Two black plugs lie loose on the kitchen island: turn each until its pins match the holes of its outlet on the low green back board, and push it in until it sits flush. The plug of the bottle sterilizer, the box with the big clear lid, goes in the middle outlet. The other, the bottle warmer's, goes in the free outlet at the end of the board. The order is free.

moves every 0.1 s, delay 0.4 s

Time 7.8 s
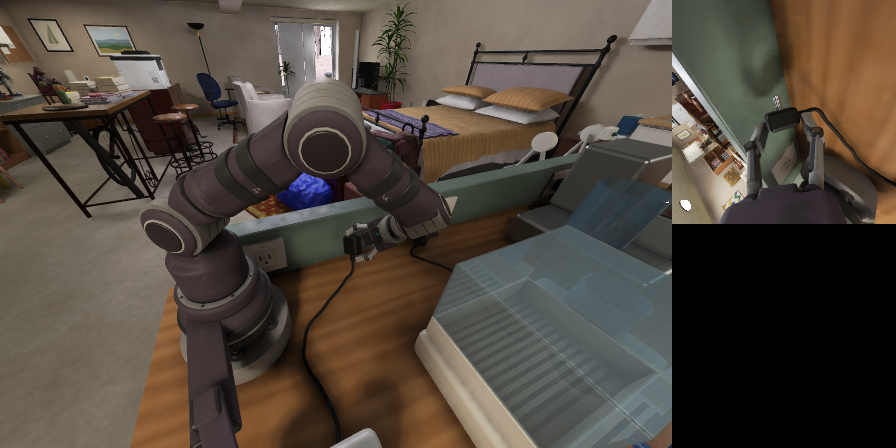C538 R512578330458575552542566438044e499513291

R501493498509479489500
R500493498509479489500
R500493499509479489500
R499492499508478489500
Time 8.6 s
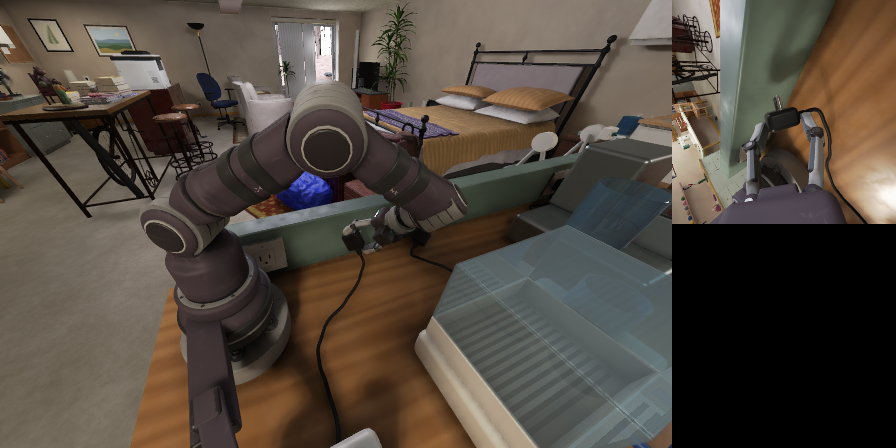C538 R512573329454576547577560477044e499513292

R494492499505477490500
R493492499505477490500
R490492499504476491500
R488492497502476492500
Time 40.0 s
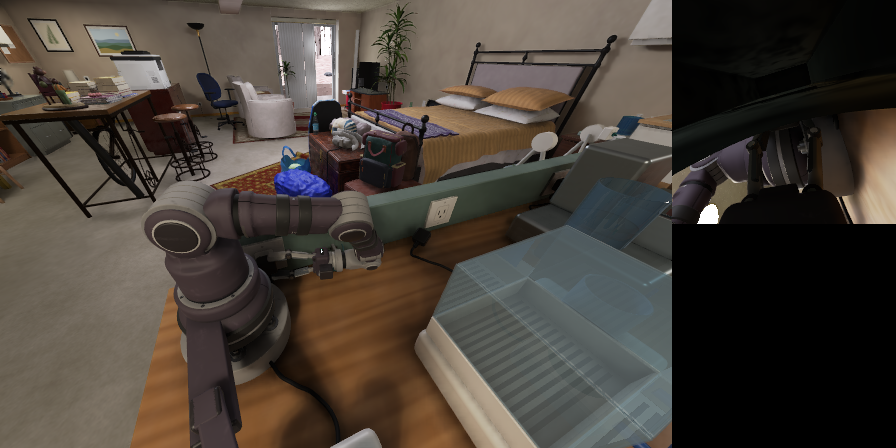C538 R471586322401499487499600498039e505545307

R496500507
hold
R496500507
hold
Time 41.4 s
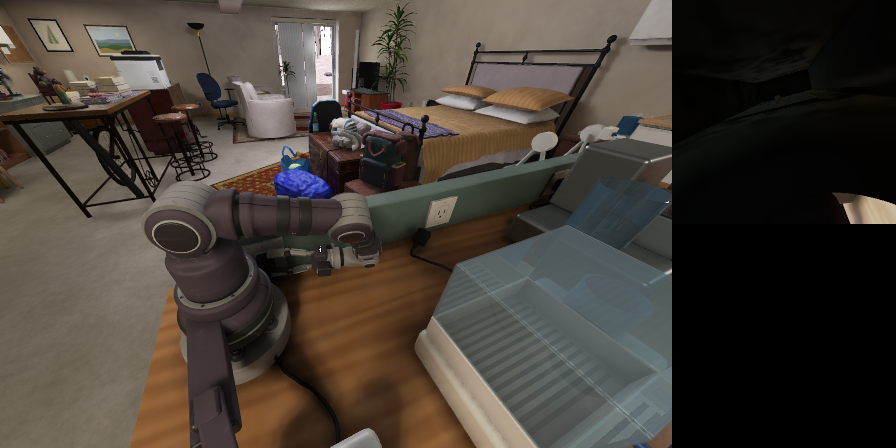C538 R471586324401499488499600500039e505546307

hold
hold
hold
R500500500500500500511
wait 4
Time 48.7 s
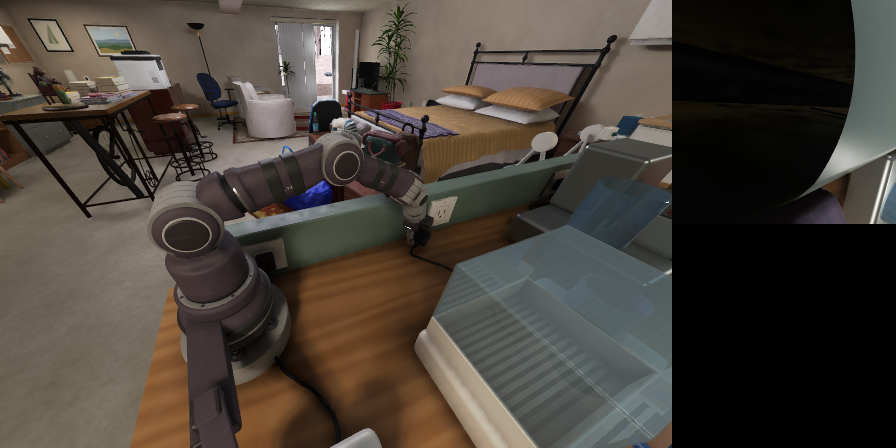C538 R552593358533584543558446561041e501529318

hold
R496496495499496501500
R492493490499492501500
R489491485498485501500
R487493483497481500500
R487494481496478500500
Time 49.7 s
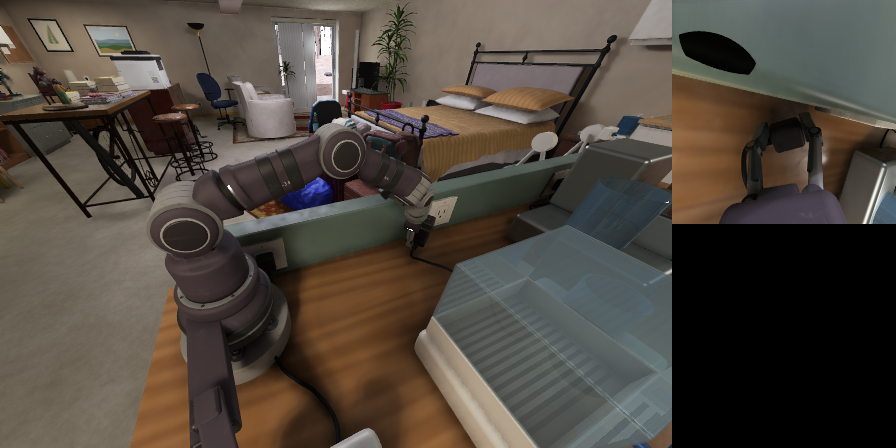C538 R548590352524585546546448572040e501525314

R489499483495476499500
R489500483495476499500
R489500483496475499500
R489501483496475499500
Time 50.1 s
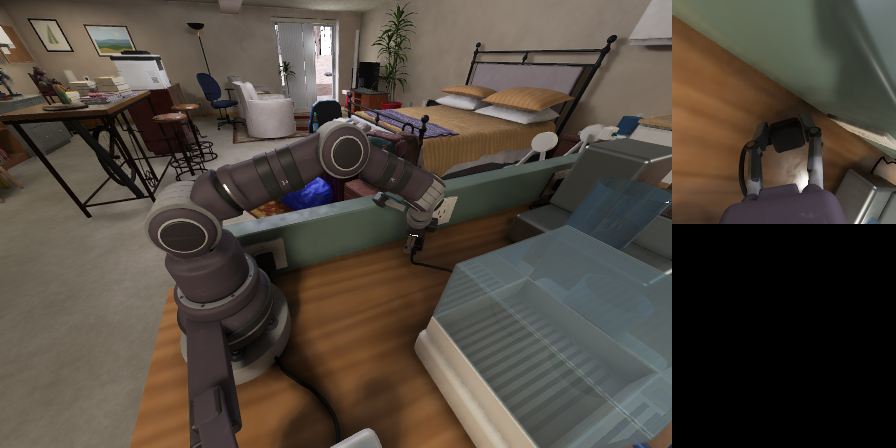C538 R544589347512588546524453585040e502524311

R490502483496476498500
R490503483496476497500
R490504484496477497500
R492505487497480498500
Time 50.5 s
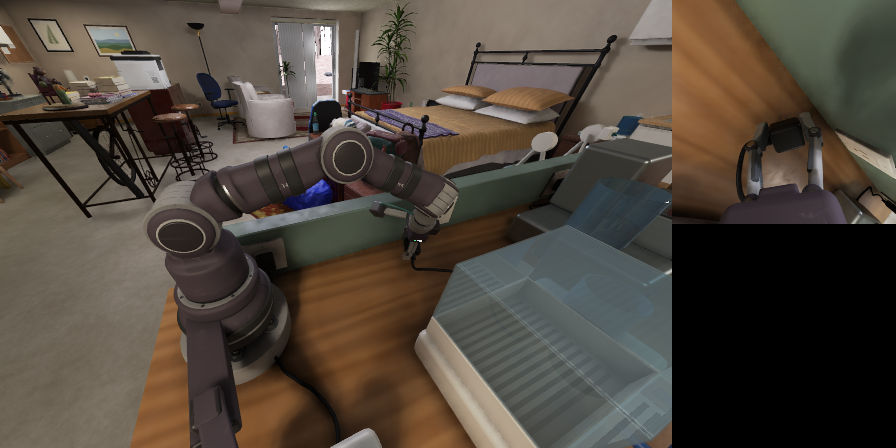C538 R541589341501590543500457590040e503525309

R494505490498485499500
R497504494499491499500
hold
hold
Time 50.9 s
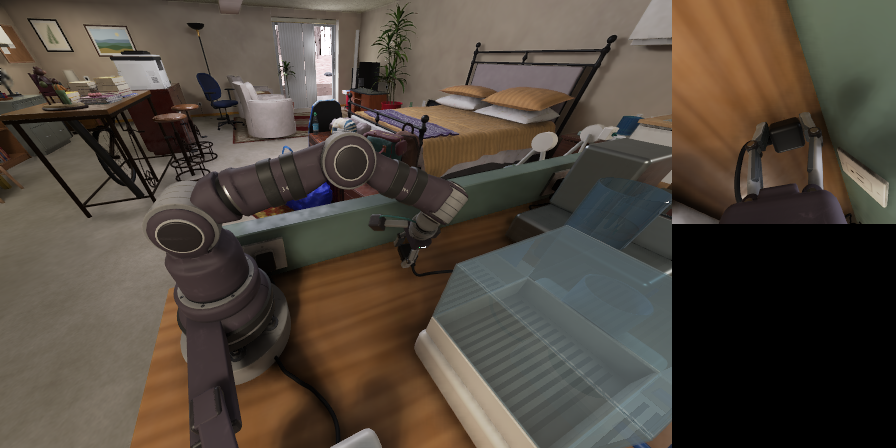C538 R538591336493592538476461589040e504526308

hold
hold
R500500500500500500512
hold
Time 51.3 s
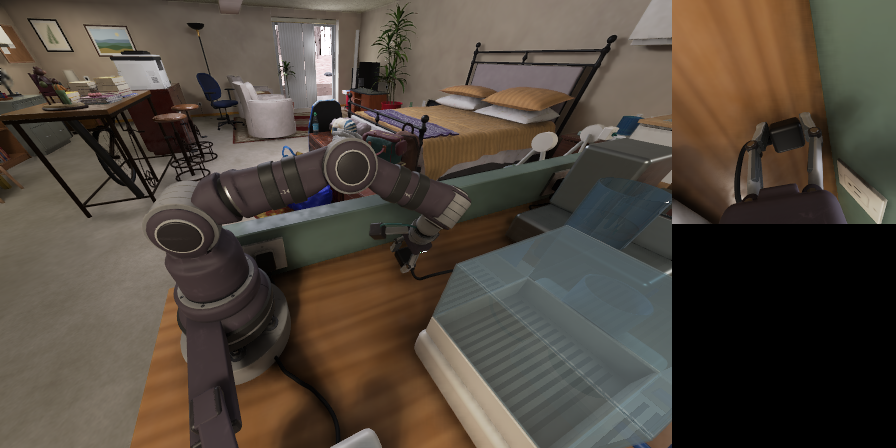C538 R537592334491593537469462587040e504527307

hold
hold
hold
hold
hold
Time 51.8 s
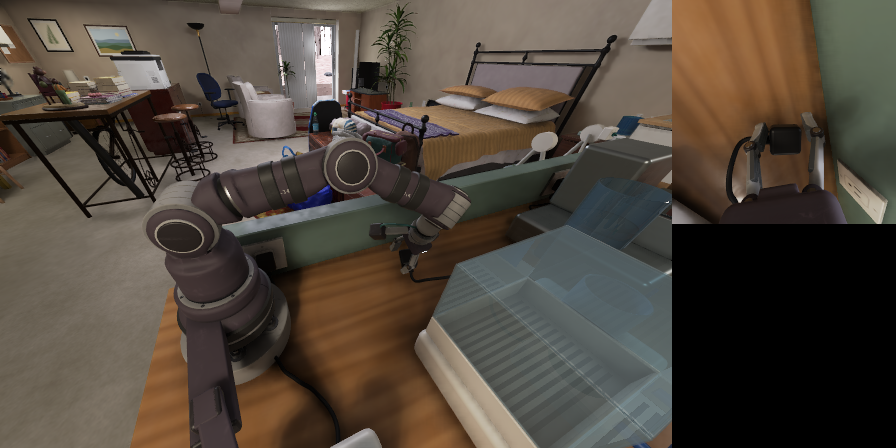C538 R537592334491593537469462587051e504527307

hold
R500500501498504500503
R499501502496508501500
R499501503494513501500
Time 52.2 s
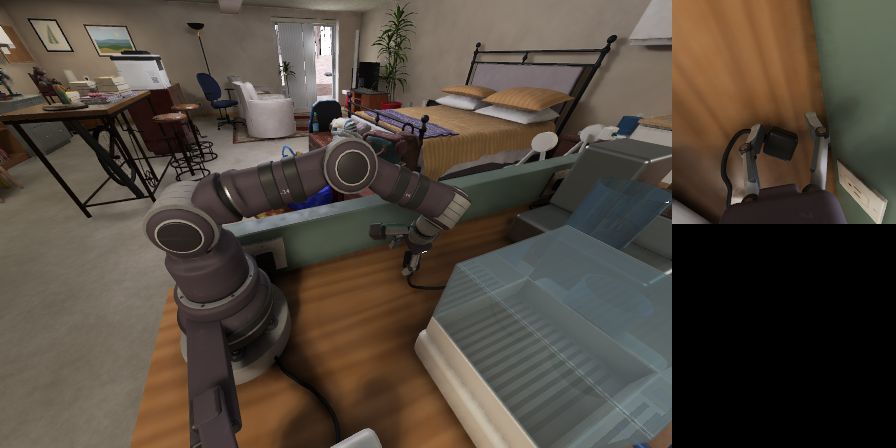C538 R537592334491593537469462587052e504527307

R499500503492517501500
R499500503490520499500
R500500504490522498500
R499501504490521495500e485483519
R500501504492520492500
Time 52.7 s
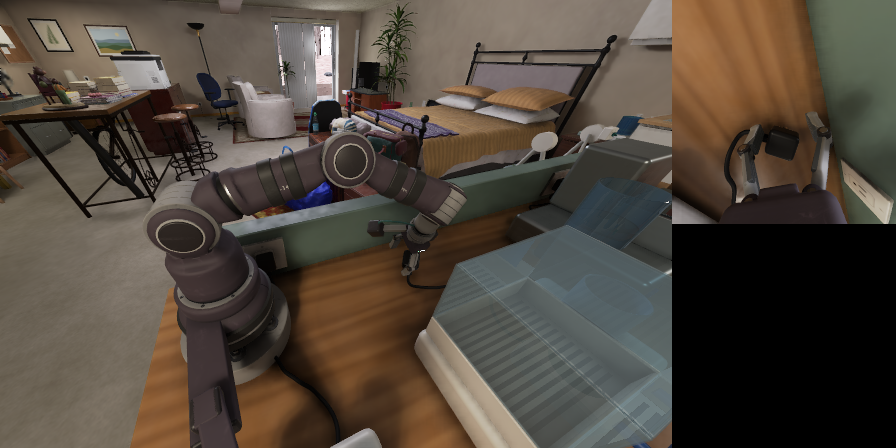C538 R537592335493594534477466591055e503524310

R500501503497516487500
R501500501502512483500
R502500500506510480500
R502499499508509479500
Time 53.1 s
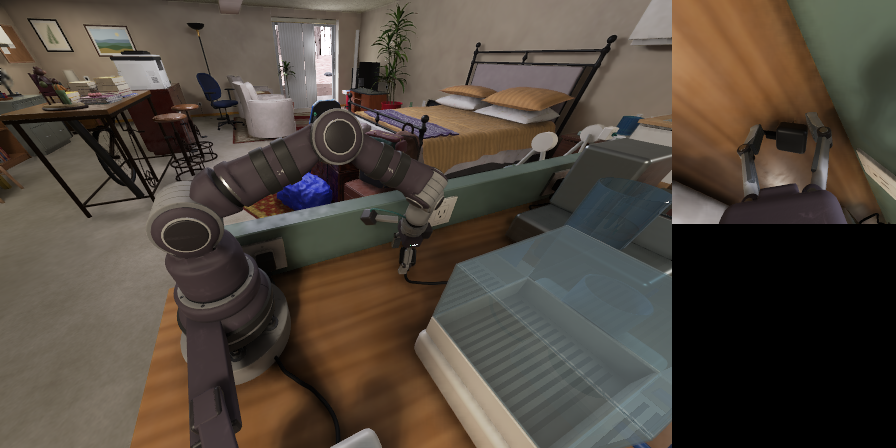C538 R536592336504597523501477597055e498519316

R502499498509510480500
R502499498509511481500
R503499498509513482500
R503499498508514483500
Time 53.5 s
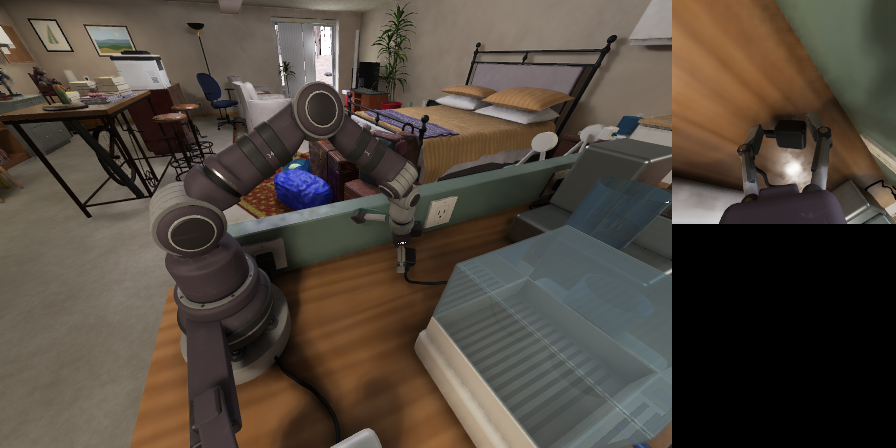C538 R537592337524594524508474596055e493514320

R503499497507516484500
R503500498506517486500
R502500498504515489500
R502500499503512492500
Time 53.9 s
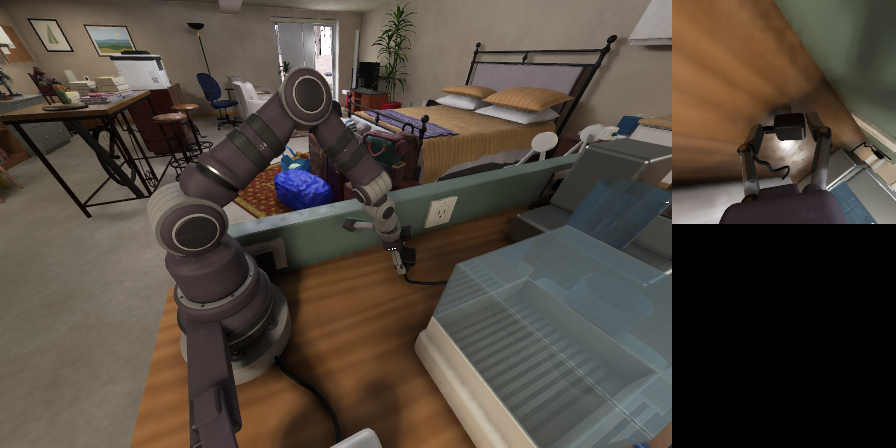C538 R538592336546584528514462591055e490512322

R501499499501507495500
hold
R500500500
hold
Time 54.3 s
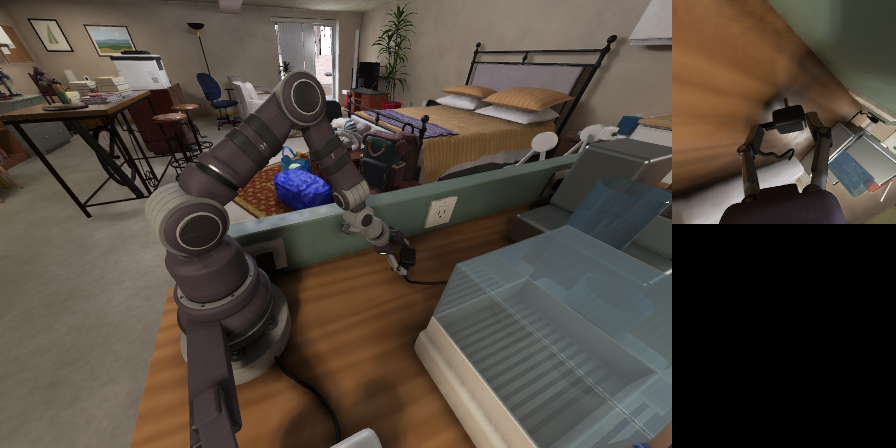C538 R538592335562574524523454586055e488514326

hold
hold
R498501502502498501500
R497501505505495502500
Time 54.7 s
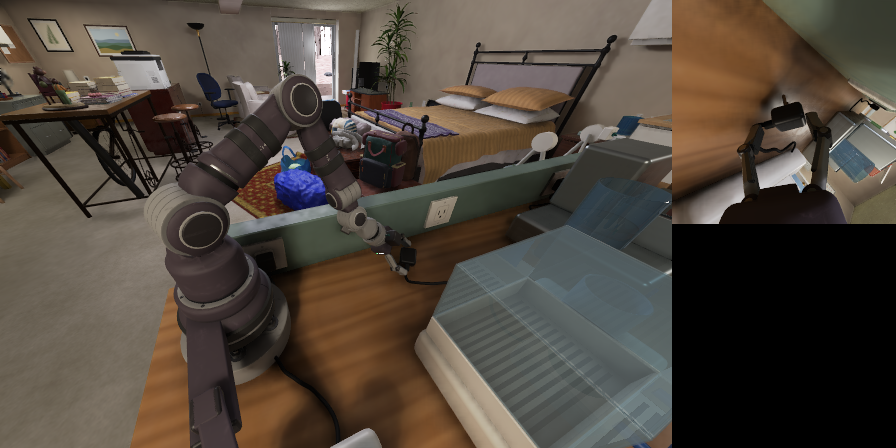C538 R539592335566572521525452584055e487514327

R495502507506493503500
R496501507507492502500
R497501505505494502500
hold
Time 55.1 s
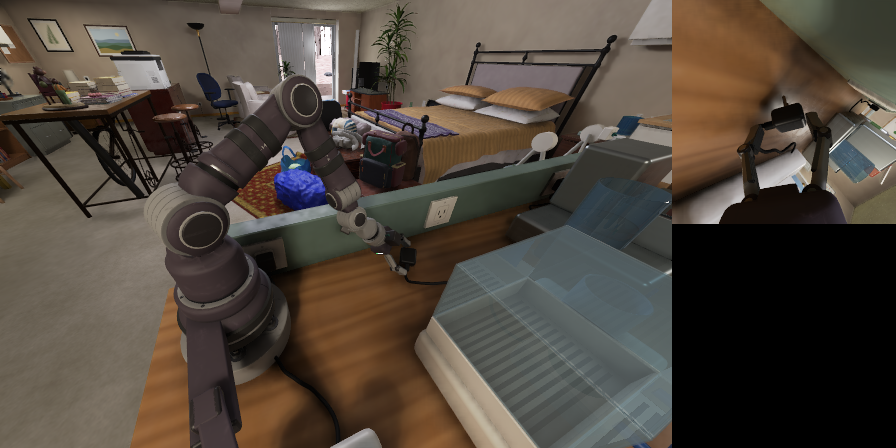C538 R538592336564572525523450584055e488514327

R499500501
hold
hold
hold
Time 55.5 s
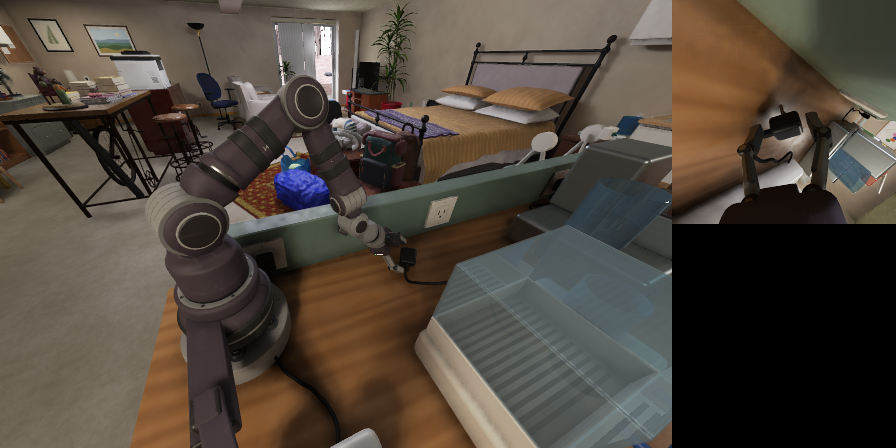C538 R537592338561572533519446582055e490514325

R500500500500500500460
R500500500500500500460
R500500500500500500460
R500500500500500500460
R500500500500500500460
R500500500500500500490
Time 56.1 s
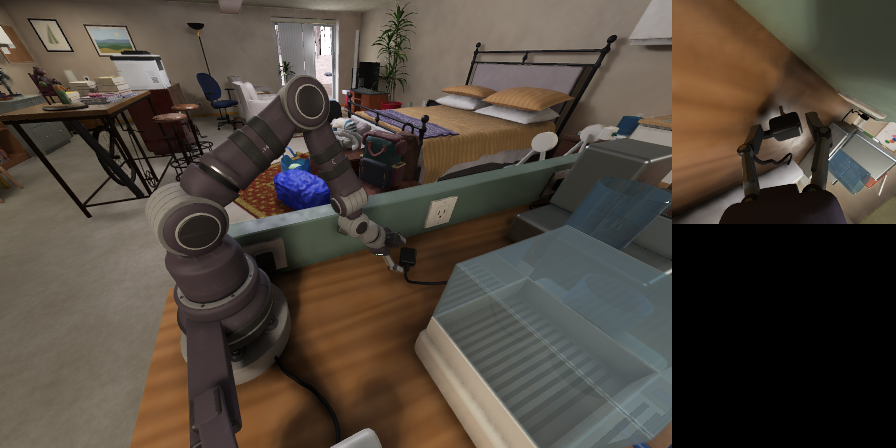C538 R537592338561572533519446582054e490514324

R500500500500500500490
R500500500500500500490
hold
hold
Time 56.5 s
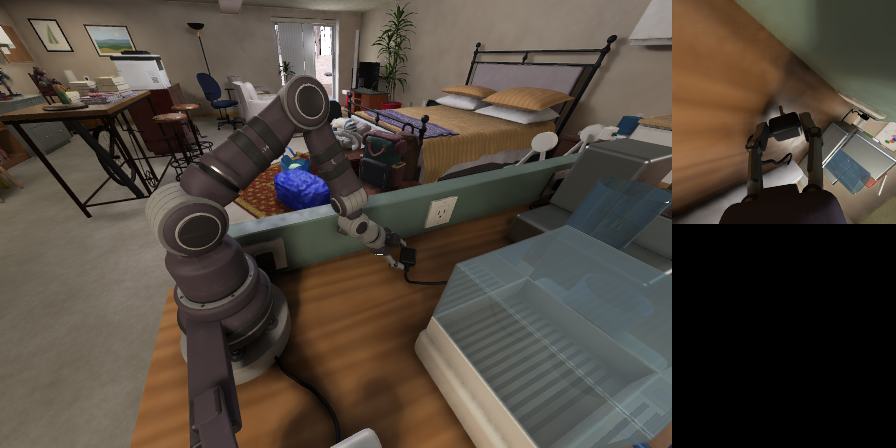C538 R537592338561572533519446582040e490514324

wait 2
R497499497499496500500
R495497495499492500500
R491497491498486500500
R489497489498482500500
R487499487498479499500
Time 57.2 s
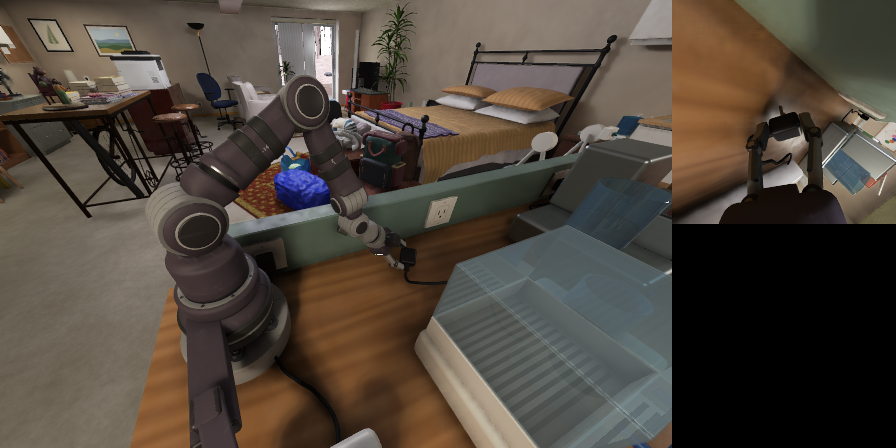C538 R537592338561572533519446582040e490514324

R487499487498478499500
R489501489499481499500
R492502491499486499500e510507490
R495502495
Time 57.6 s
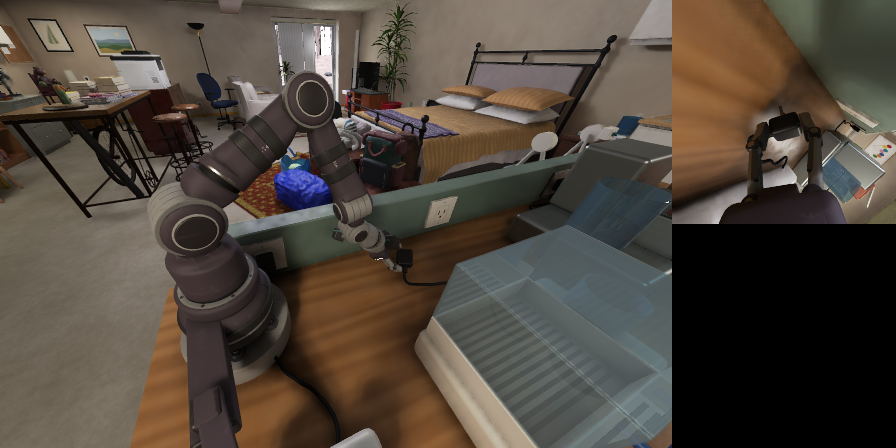C538 R533592334554573541504449586040e493513320

R498501497500496500500
hold
hold
hold
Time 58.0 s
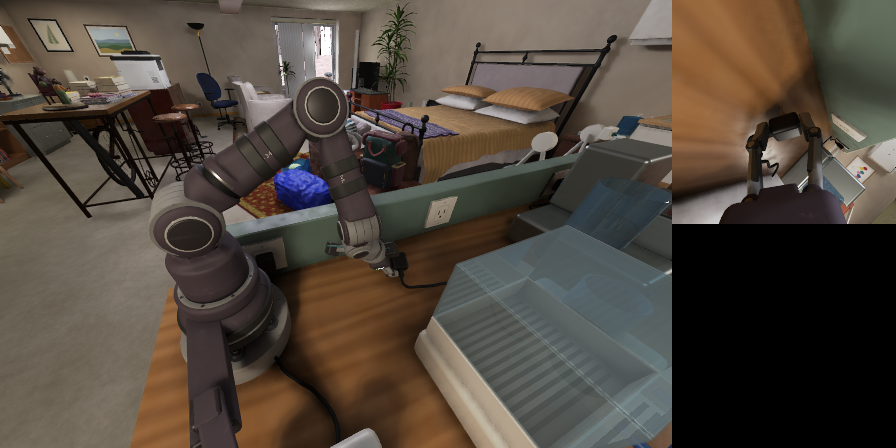C538 R531592331547573549488450586040e496515315

hold
R500500500500500500512
hold
hold
hold
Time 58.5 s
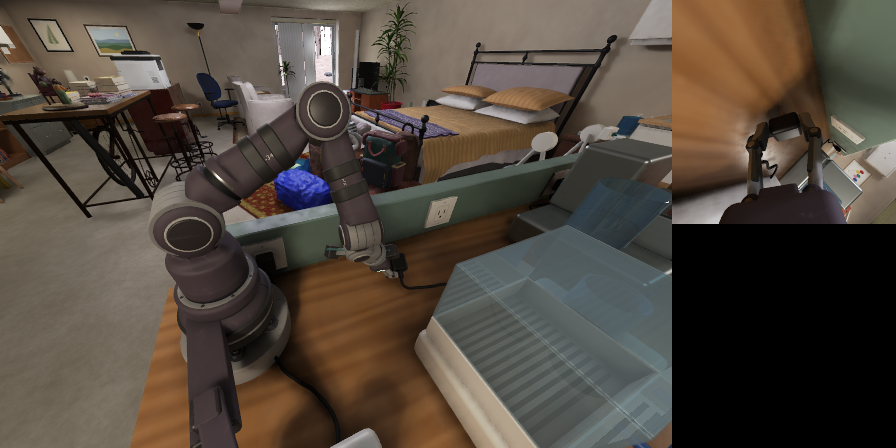C538 R530592331546573550487449585040e497516315

hold
hold
hold
hold
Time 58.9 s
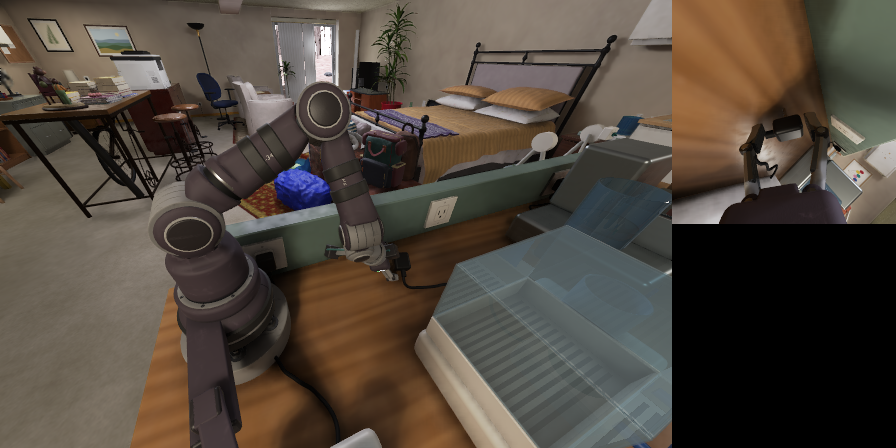C538 R530592331546573550487449585052e497516315

R499500500496501497500
R499499500492502494500
R499499501487503490500
R499499501484503487500
R500498501483502484500
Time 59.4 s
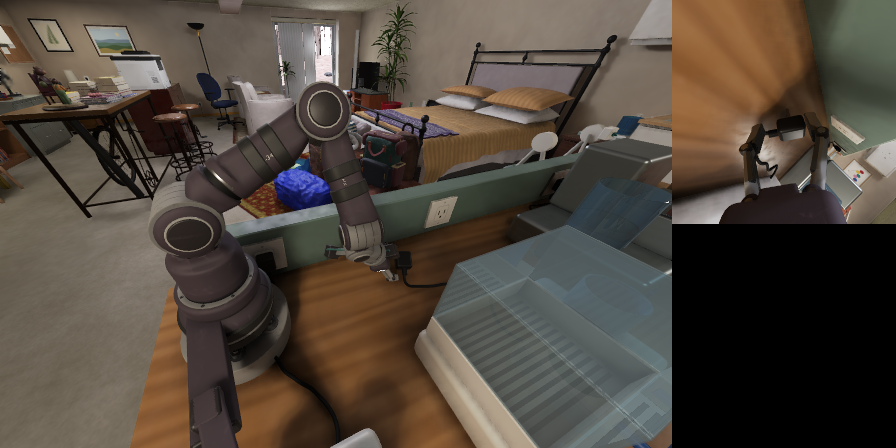C538 R530592331546573550487450586052e497516315

R500498501483500482500
R501497502485498480500
R501498503489496478500
R503498504497494478500
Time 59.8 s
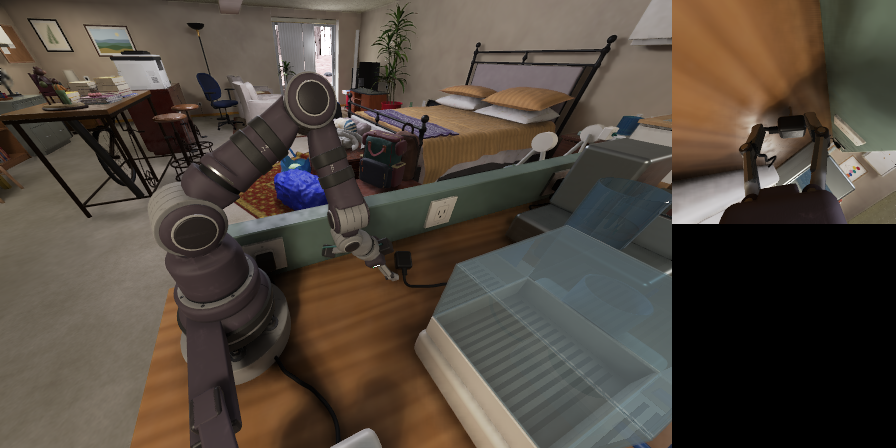C538 R530592331557574536485466593052e490513323

R504498505505493480500
R503499505510495486500
R502500504512498492500
R501501503512500496500
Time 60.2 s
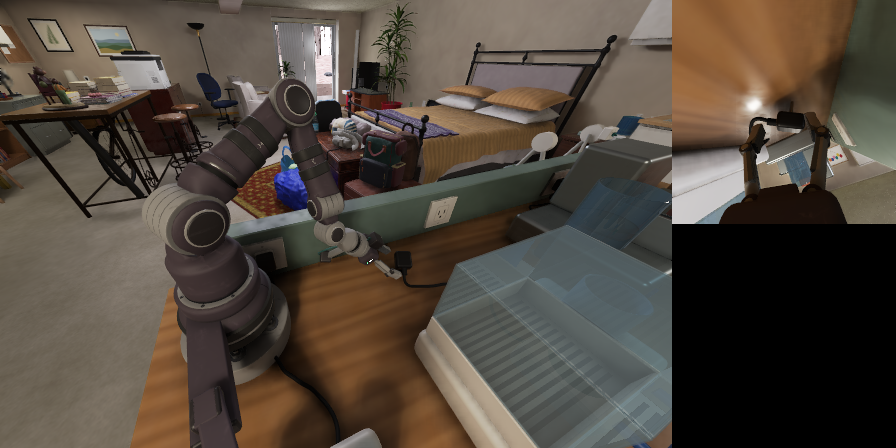C538 R530592332572563529476483596052e483518333

R502501502512501497500
R502501501512503497500
R502500501511505497500
R502499501511506498500
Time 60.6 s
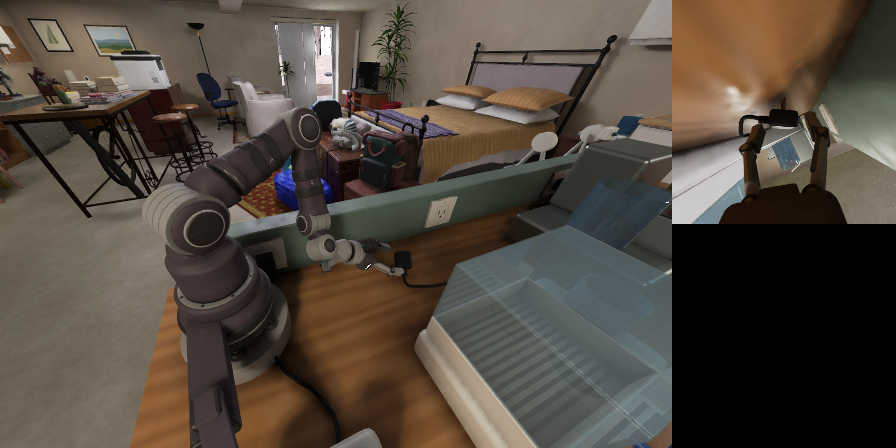C538 R531592333578550539470476592052e488525332

R502499501511507498500
R501501501513510498500e522525448
R501501501515514498500
R502500501515519497500
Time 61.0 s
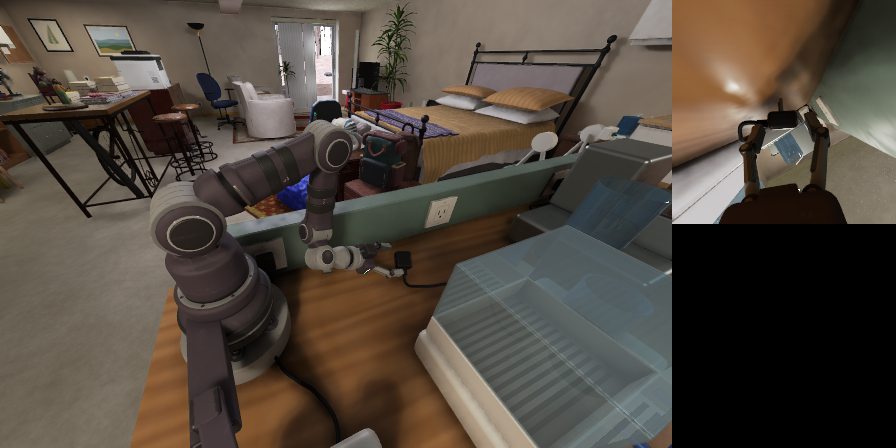C538 R532592333581543541473465590052e500527319

R503498501513521497500
R504499500510519497500
R504499499506515498500
R502500499503509499500
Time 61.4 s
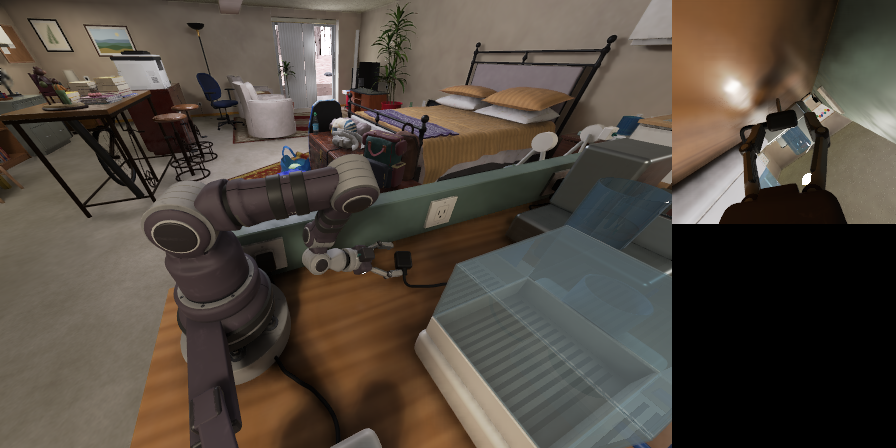C538 R532593334586535536484452586052e506537302

R501500500
hold
hold
R500500500
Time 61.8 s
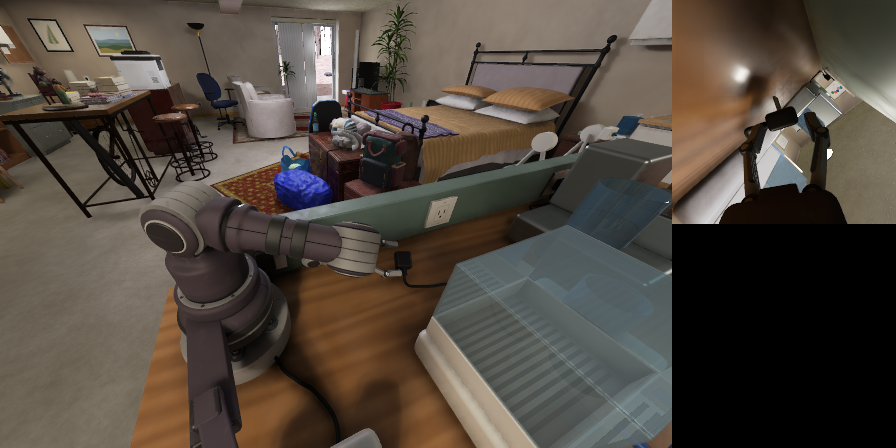C538 R533592334593531522499445584052e505549293

hold
R501501500
R502502502
R503503502
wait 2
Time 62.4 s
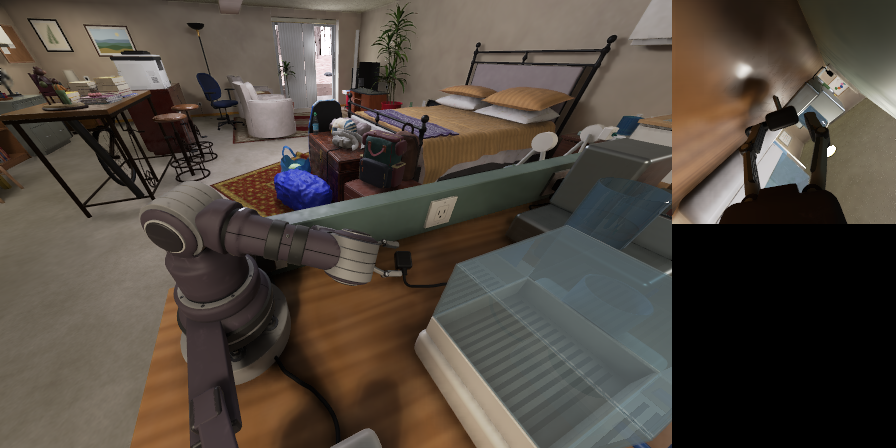C538 R533592334593531521500445583052e505549293

hold
hold
R500500500500500500460
R500500500500500500460
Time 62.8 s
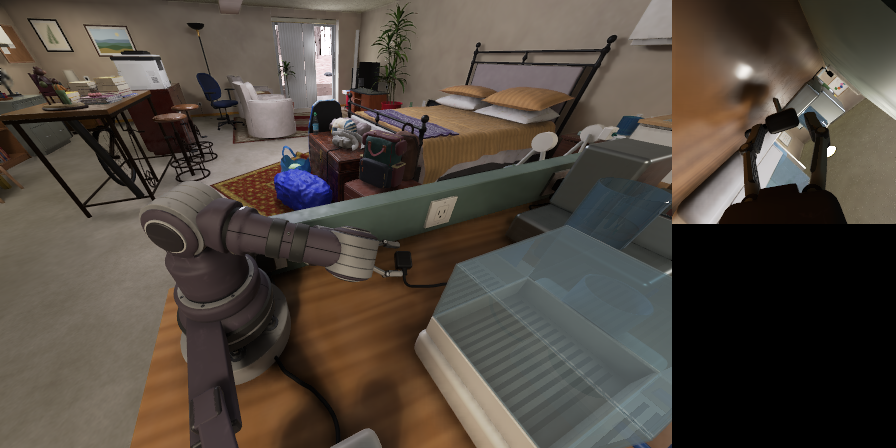C538 R534593334593531521500445583052e505549294

R500500500500500500460
R500500500500500500460
R500500500500500500460
hold
hold
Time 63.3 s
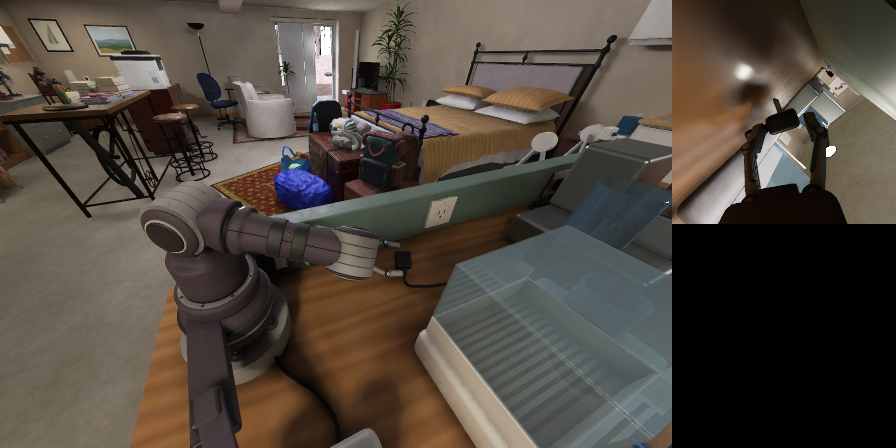C538 R534593334593531521500445583044e505549294

hold
hold
hold
R503491502503499500500
